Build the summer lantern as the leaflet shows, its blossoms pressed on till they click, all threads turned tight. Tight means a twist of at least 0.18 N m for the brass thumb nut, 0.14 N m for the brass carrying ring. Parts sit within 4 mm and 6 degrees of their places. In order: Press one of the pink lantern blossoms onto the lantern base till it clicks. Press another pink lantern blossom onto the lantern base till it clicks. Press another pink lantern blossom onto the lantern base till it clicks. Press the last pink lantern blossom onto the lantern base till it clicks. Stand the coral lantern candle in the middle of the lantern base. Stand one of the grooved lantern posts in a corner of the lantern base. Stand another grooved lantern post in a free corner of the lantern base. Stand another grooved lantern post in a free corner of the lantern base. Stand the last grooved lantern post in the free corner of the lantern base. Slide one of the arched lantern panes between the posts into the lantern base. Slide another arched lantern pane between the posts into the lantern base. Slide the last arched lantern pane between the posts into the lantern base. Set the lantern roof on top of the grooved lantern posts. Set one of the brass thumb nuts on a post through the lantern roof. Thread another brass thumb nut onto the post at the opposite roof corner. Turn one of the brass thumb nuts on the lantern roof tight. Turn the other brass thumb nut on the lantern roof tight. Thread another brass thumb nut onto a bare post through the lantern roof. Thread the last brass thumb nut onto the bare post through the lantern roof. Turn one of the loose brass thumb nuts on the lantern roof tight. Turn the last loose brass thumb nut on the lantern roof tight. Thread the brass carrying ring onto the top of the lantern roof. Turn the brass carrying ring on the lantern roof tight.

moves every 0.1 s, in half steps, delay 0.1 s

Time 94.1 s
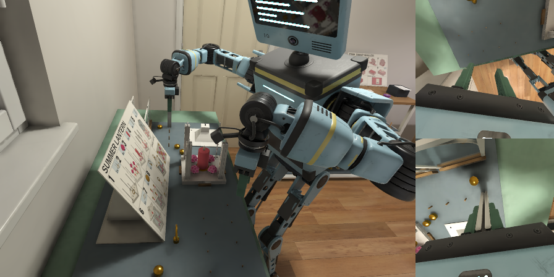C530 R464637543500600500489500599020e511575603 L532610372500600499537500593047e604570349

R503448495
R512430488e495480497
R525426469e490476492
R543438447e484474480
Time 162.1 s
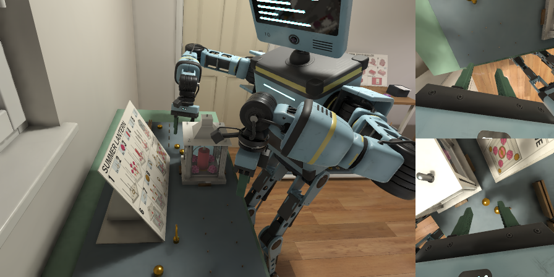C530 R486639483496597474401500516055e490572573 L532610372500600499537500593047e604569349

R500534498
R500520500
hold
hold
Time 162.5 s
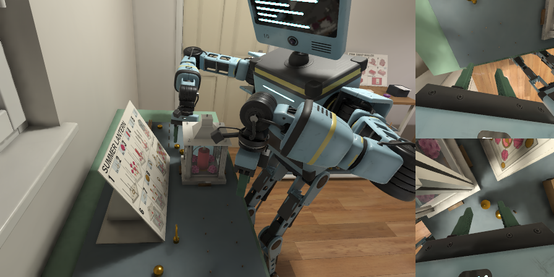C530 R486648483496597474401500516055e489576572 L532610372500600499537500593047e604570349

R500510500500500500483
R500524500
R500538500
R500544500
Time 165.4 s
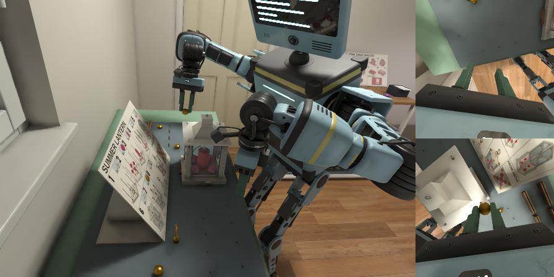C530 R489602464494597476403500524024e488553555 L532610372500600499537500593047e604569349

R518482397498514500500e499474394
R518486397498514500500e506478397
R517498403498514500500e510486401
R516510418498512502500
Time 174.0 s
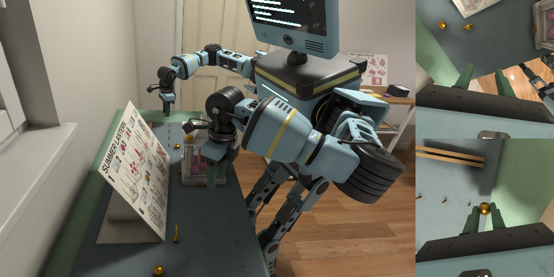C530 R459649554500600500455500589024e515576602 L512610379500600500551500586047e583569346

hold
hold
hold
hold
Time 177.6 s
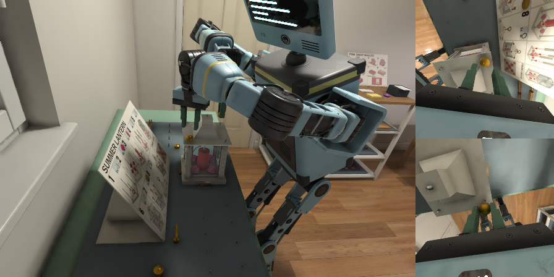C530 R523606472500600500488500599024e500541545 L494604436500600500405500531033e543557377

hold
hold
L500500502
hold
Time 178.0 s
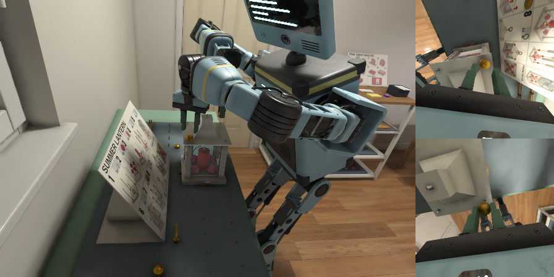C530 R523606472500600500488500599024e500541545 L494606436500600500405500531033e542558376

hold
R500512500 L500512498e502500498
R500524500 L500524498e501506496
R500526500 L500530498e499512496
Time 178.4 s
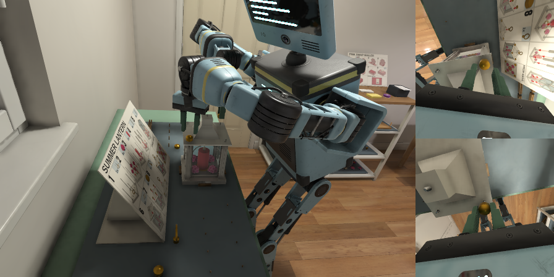C530 R523607472500600500488500599024e500542545 L494607436500600500405500531033e542558376

R500520498 L498528500
R500516500 L498522500
R500514500 L500518500
R500508500 L502512500
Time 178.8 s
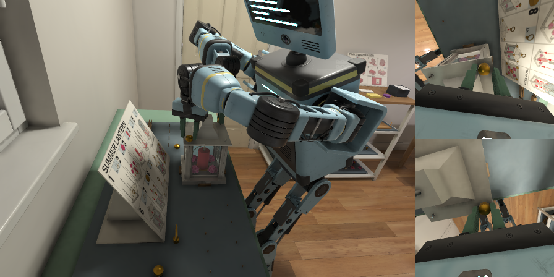C530 R523612472500600500488500599024e499544544 L494613436500600500405500531033e542561376

hold
hold
hold
L500500500500500500482
hold
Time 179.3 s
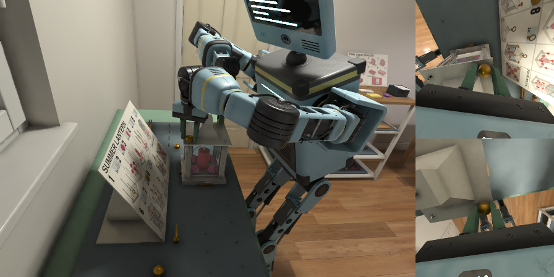C530 R523613472500600500488500599024e498544544 L494614436500600500405500531033e542562376

hold
hold
R500502500502508500500 L498500500500508500500
R500506500502522500500 L498502500500524500500
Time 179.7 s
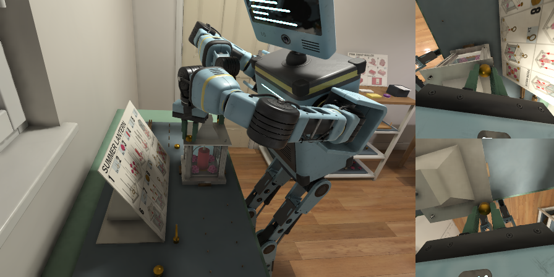C530 R523612472500600500488500599024e498544544 L494614436500600500405500531024e542562376

R500506500500542500500 L498502500500548500500
R500504500500564500500 L498502500500576500500
R500504500500578498500e510478500 L498502500500596500500e500508498
R500504500500582500500 L498502500502602500500
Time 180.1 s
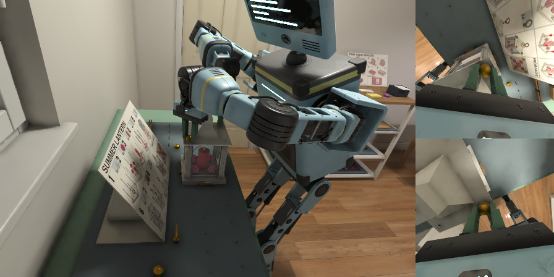C530 R523613472500600501519499598024e499543543 L494614436500600500422500562024e542563376

R500504500500582500500 L498502500502602500500
R500504500500582500500e514476499 L498502500500602500500e502506498
R500504500500582500500 L498502500500602502500
R500504500500582500500 L498502500500602502500
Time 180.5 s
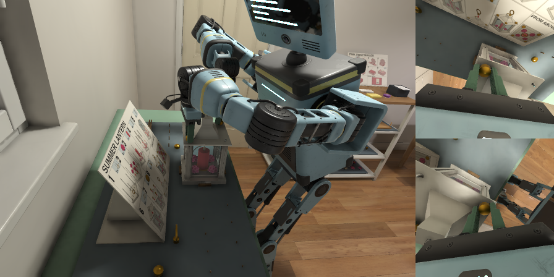C530 R523613472501600500573499569024e502537543 L494614436500600500487500599024e541565376

R500504500500582500500e517474493 L498502500500602500500
R500504500500582500500 L498502500500602500500
R500504502500582500500 L498502500502602500500e498508500
R500504502500580500500 L498502500502602500500
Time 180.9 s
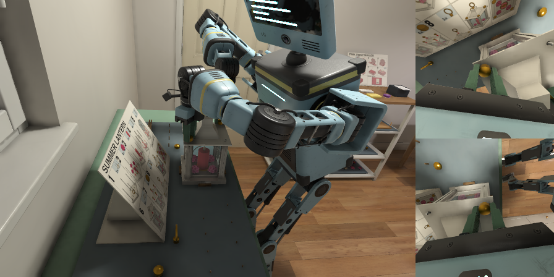C530 R523613472501600500600499506024e506530542 L494614436500600500567500574024e541568375

R500504502500582500500e523470490 L498502498500602500500e500504498
R500504502502582500500e517478491 L498502498500602500500
R500504502502582500500e505492495 L498502498500600500500
R500504502500582500500e500500500 L498502498500600500500
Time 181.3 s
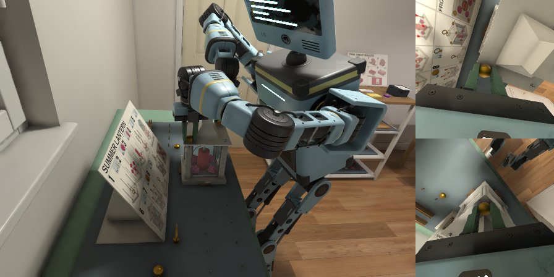C530 R523613472501600500585500447024e509526541 L494614436500600500600500506024e541569376

R500504502500582500500e500502498 L498502498500602500500
R500502502502582500500e498502498 L498502498500602500500
R500502500502582500500e498502498 L498502498500602500500
R500502500500582500500e500502498 L498502498502602500500
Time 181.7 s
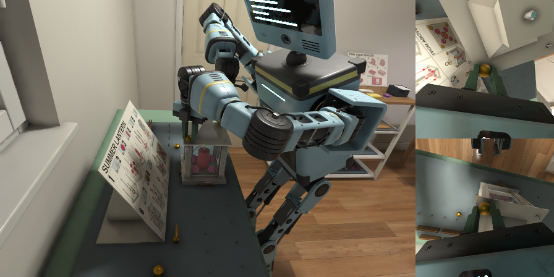C530 R523613472500600500545500411024e509526541 L494614436500600500582500443024e541570376

R500502500500582500500e500500500 L498502498502602500500
R500502500500582500500e500500498 L498502498500602502500
R500502500500580498500e500500500 L498502498500602502500
R500502500500580498500 L498502498500602500500
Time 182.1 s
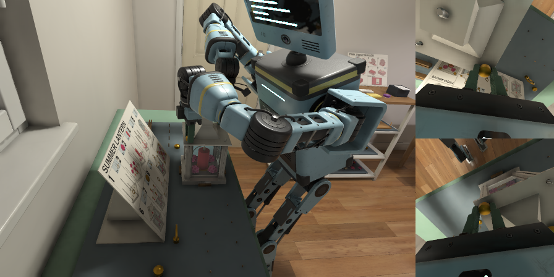C530 R523613472500600500484500401024e509526541 L494614436500600500519500402024e540571376

R500502500500582500500 L498502498502602500500
R500502500500582500500 L498502498502602500500e502502498
R500502500500562500500 L498502498500580500500
R500502500500530500500 L498502498500538500500
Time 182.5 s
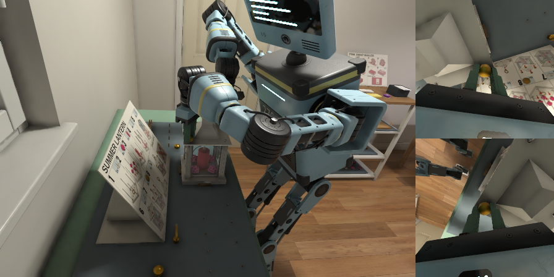C530 R523613472500600500430500428024e513522539 L494614436500600500445500416024e540572376

hold
hold
L500500500500500500500
hold
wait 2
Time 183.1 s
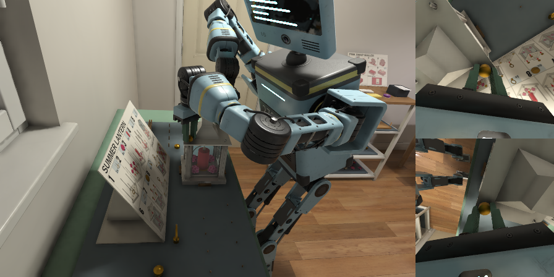C530 R523613472500600500421500438024e514521539 L494614436500600500432500427024e540572376

R500502500500484500510 L498500500500484500510
R500502500500464500507 L498500500500464500507
R500502500500434500500 L500500500500434500500
R500500500500406500500 L500500500500408500500
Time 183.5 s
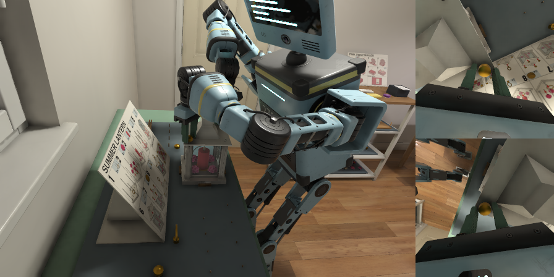C530 R523613472500600500434500425031e513522539 L494614436500600500447500415031e540572376

R500500500500394500500 L500500500500396500500e502492498
R500502500500394500500 L500500500500394500500
R500502500500394500500e477532506 L500500500500394500500
R500500500500394500500 L500500500500392500500
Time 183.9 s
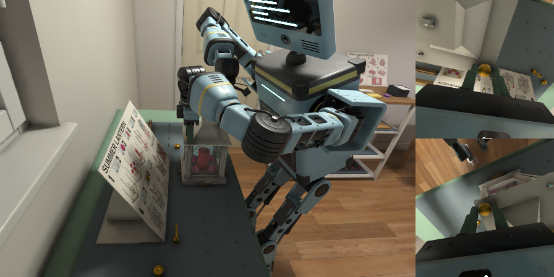C530 R523614472501600500507500400031e506530542 L494614436500600500523500403031e540571376

R500500500500394500500 L500500500500394500500
R500502500500394500500 L500502500500394500500e500492500
R500500500500394500500 L500500500500394500500
R500500500500394500500e486526502 L500500500500394498500
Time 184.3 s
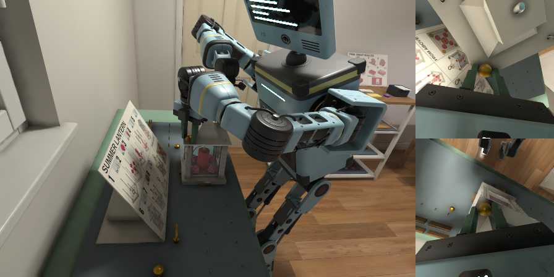C530 R523614472501600500577500437031e502538543 L494614436500600500586501449031e541570375

R500500500500394500500 L500500500500394498500
R500500500500394500500 L500500500500392500500
R500500500500394500500e488528500 L500500500500392500500e502490500
R500500500500394500500 L500500500500394500500
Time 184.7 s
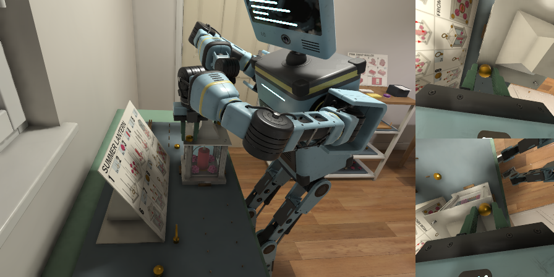C530 R523613472501600500599499512031e498544543 L494614436500600500596500528031e541569375

R500500500500394500500 L500500500500394500500
R500502500500394500500e490526500 L500502500500394498500e500488502
R500500498500392500500 L500500500500394498500
R500500500500392500500 L500498500500394500500
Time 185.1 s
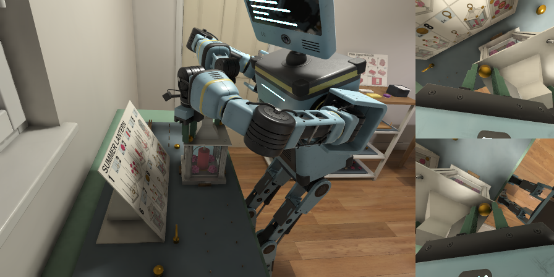C530 R523613472500600500560500580031e496550544 L494614436500600500546500589031e541567375

R500502500500394500500e493522497 L500500500500392500500
R500500500500394500500 L500500500500392500500
R502500500500394500500 L500500500500394500500e502490500
R500500500500392500500 L500500500500394500500
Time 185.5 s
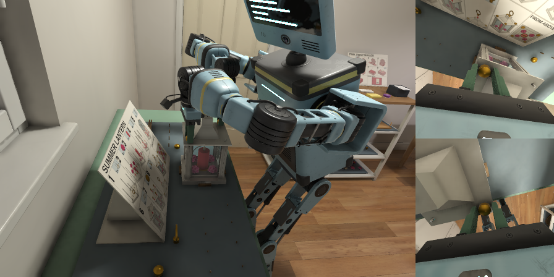C530 R523613472500600500473500596031e494557543 L494614436500600500458500591031e541565375

R500500500500392500500e495520497 L500500500500394500500
R500500500500394500500 L500500500500392500500
R500500500500394500500 L500500500500394500500e502486502
R500502500502392500500 L500502500500394500500
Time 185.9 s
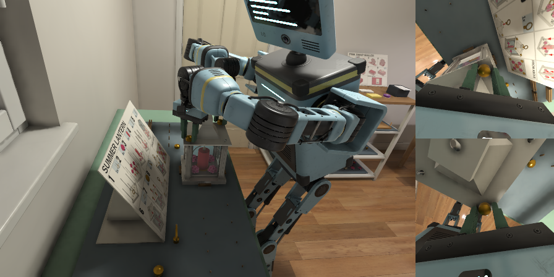C530 R523613472501600500411501546031e492562543 L494614436500600500405500532031e542562376

R500500500500394500500e497514496 L500498500500394500500
R500500500500402500500 L500500500500400500500
R500500500500438500500 L500500500500438500500
R500502500500478500500 L500500500500478500500
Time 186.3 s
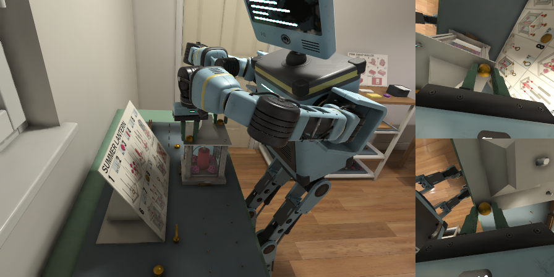C530 R523613472501600501402501482031e492565542 L494614436500600500406500467031e542560376

hold
hold
R500500500500546500484 L500500500500548500484e500500500
R500500500500592500500 L500500500500594500500
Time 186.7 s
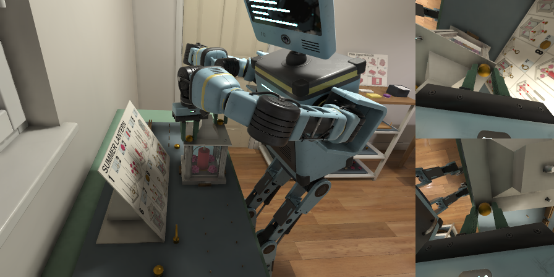C530 R523614472501600500401501485031e492566542 L494614436500600500405500470031e542560376

R500500500500608500500e505476503 L500500500500608500500
R500500500500610500500 L498500498500608500500e498512498
R500500500500610500500 L498500498500608500500
R500500500500608500500 L498500498500610500500e500508498
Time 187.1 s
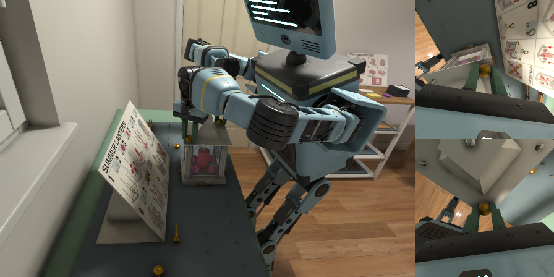C530 R523614472500600500421500562024e493561543 L494614436500600500413500549025e542562376

R500500500502608500500 L498500498500610500500
R500500500502610500500e506476501 L498500498500608500500
R500500500500610500500 L498500498502608500500
R500500500500608500500e509472503 L498500498500608500500
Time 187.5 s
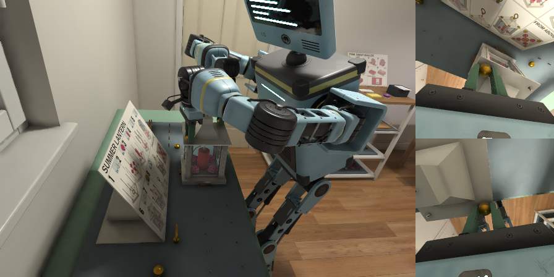C530 R523614472501600500492500600024e494556543 L494614436500600500477500597025e541565375

R500500500500608500500 L498500500500610502500e498506500
R500500500500610500500 L498500500500610502500
R500500500500610500500 L498500500500610502500
R500500500500610500500 L498500500500610500500e498508500
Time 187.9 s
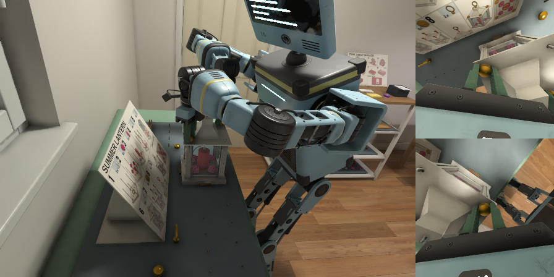C530 R523614472501600500569499573024e496551544 L494614436500600500556500583025e541567375

R500500500500610500500e512470500 L498500500500608500500
R500500500500610500500 L498500500502608500500
R500500500500608500500 L498500500502610500500e500506500
R500500500500608500500 L498500500500610500500
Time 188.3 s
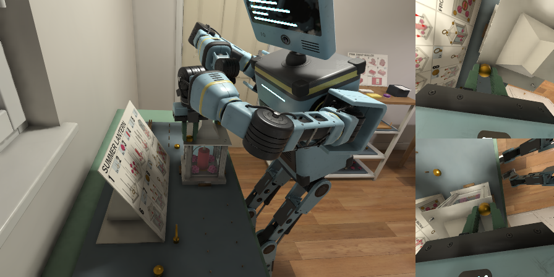C530 R523614472500600500600500499024e498545543 L494614436500600500599500515025e541569375

R500500500500610500500e516468497 L498500500500610500500
R500498500500610500500 L498500500500610500500
R500498500500610500500e520466496 L498500500502610500500e500504500
R500498500500610500500 L498500500502610500500
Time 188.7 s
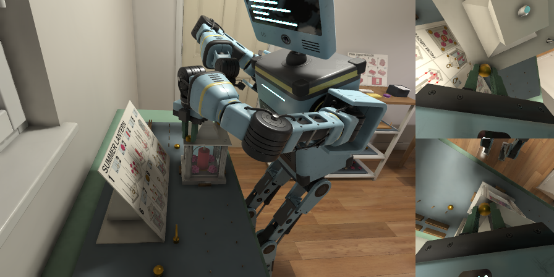C530 R523614472500600500567500425024e501538543 L494614436500600500577500437025e540570376

R500498500500608500500e523464494 L500500500500610502500
R500498500500608500500 L500500500500610502500
R500498500500610500500 L500500500502608500500e500502500
R500498500500610500500 L500500500502608500500
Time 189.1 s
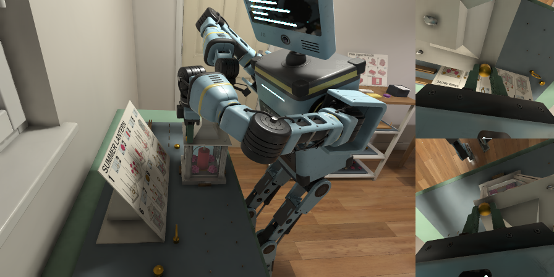C530 R523614472500600500490500401024e506531542 L494614436500600500505500400025e540572376

R500498500500608500500 L500500500500610502500
R500498500500602500500e532462488 L500500500500602502500e500502500
R500498500500564500500 L500500498500562500500
L500500498500522500500
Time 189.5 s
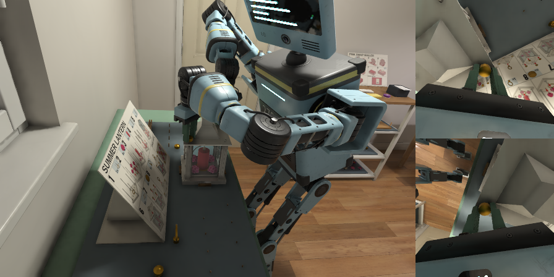C530 R523614472501600500424501435024e512523539 L494614436500600500435500424025e540572376

hold
R500498500500500500500
R500498500500492500510 L500500498500492500510
R500498500500454500507 L500500498500454500506
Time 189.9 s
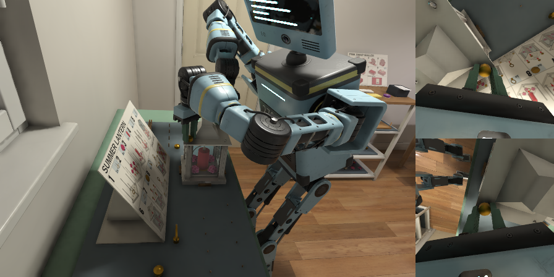C530 R523614472501600500422501438024e513522539 L494614436500600500432500426025e540572376

R500498500500412500500 L500500498500412500500
R500502500500394500500 L500500500500394498500e500494500
R500502500500392500500 L500500502500390498500
R500500500500392500500e475534509 L500500502500390500500
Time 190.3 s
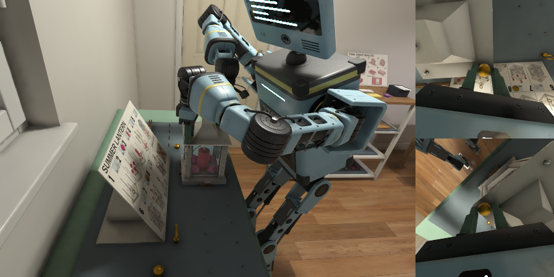C530 R523614472501600500475500403031e508528541 L494614436500600500490500401031e540572376

R500500500500390500500 L500500500500390500500
R500500500500390500500 L500500500500392500500
R500500500500390500500e481532506 L500500500500390500500e500494500
R500500500500392500500 L500500500500390500500
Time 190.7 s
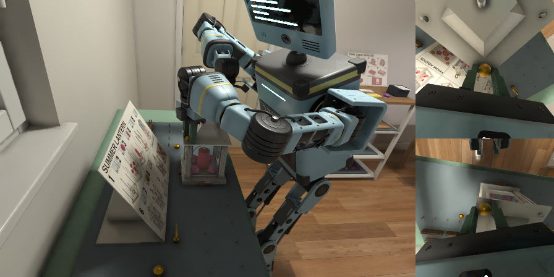C530 R523613472501600500555500416031e503536543 L494614436500600500567500426031e540571376

R502500500500392500500 L500500500500392500500e502488500
R500500500500390500500 L500500500500392500500
R500500500500390500500e486528502 L500498500500390500500
R500502500500390500500 L500502500500390498500
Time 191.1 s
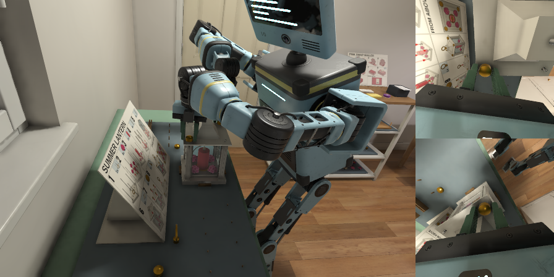C530 R523613472501600500600500494031e498544543 L494614436500600500600500509031e541569375

R500500500500392500500 L500500500500390498500
R500500500500392500500e490526502 L500500500500390500500e502488500
R500500500500392500500 L500500500500392500500
R500500500500390500500 L500498500500392500500
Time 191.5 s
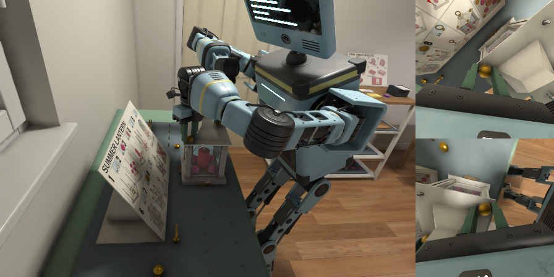C530 R523613472500600500579500562031e496549543 L494614436500600500568500573031e541568375

R500502500500390500500e491526497 L500500500500390500500
R500500500500392500500 L500500500500390500500e502488500
R500500500500390500500 L500500500500390498500
R500500500500390500500e493524497 L500498500500390500500
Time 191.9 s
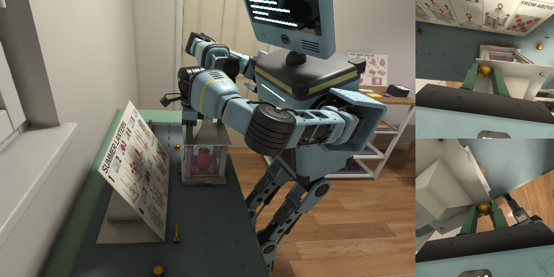C530 R523613472500600500507500600031e494555543 L494614436500600500492500600031e541566375

R500502500500392500500 L500502500500392500500
R500500500500390500500e495518497 L500500500500392500500e502486502
R500500500500390500500 L500498500500390500500
R500500500500390500500 L500498500500390500500
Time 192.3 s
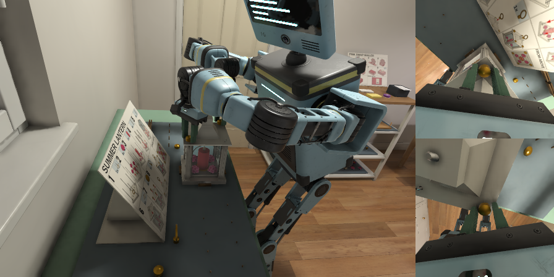C530 R523613472501600500431500572031e493560543 L494614436500600500421500561031e542564375

R502502500500392500500e495520495 L500502500500390500500e502490502
R500500500500392500500 L500500500500390500500
R500500500500398500500 L500500500500400500500
R500500500500436500500 L500500500500438500500
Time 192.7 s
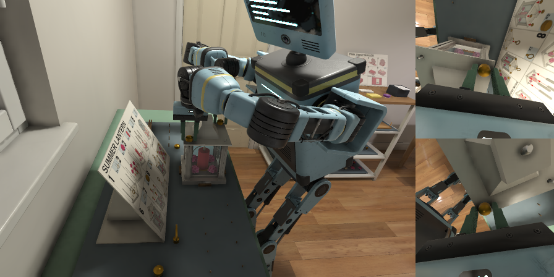C530 R523614472501600500400501499031e492564542 L494614436500600500401500483031e542561376

L500500500500478500500
hold
R500500500500500500500
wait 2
R500500500500546500483e502484502 L500500500500546500484e500498502
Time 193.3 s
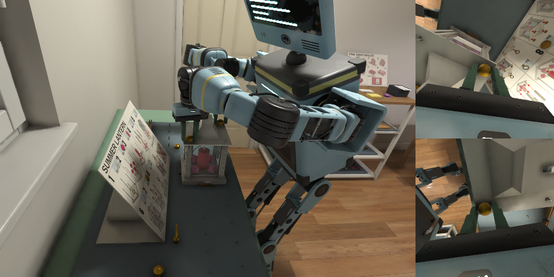C530 R523614472501600500402501480031e492566542 L494614436500600500406500466031e542561376

R500500500500592500500 L500500500500592500500
R500498500500608502500 L500498500500608500500
R500498500502610500500e504476501 L500500500500608500500e500510498
R500498500500610500500 L500500500500608500500
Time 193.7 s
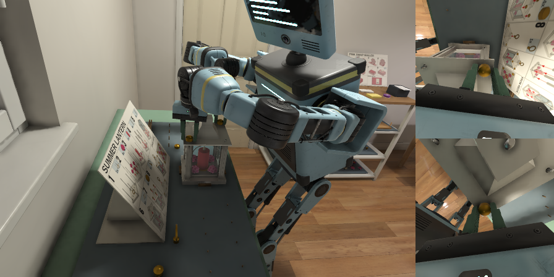C530 R523614472500600500406500534025e492563542 L494614436500600500402500520031e542562376

R500498500500610500500 L500500500500610500500
R500498500500610500500e507476503 L498500500502610500500e498510498
R500498500500608500500 L498500500502608500500
R500498500500608500500 L500500500500608500500
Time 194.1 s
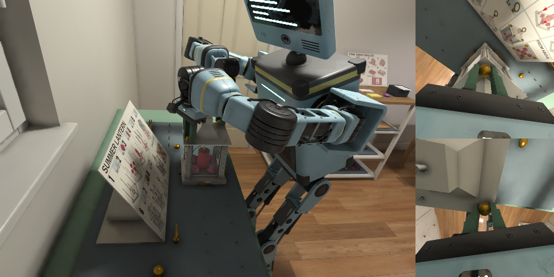C530 R523614472501600500462500593025e493558543 L494614436500600500448500586025e542564375

R500498500500610500500e509472503 L500500500500610502500e498510500
R500498500500610500500 L500500500500610502500
R500498500500608500500 L500500500500610500500e500504500
R500498500500610500500 L500500500500610500500
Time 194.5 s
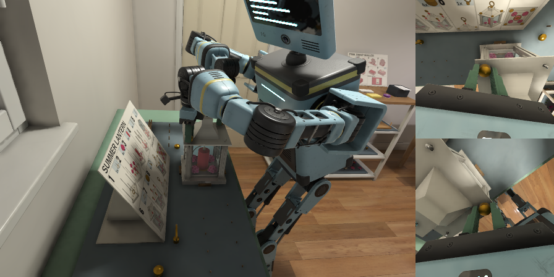C530 R523614472501600500543500590025e495553543 L494614436500600500528500596025e541567375

R500498500500610500500e510470500 L500500500500608500500
R500498500502608500500 L500500498500608500500
R500498500502610500500 L500500498500610500500e500504500
R500498500500610500500 L498500498500610500500
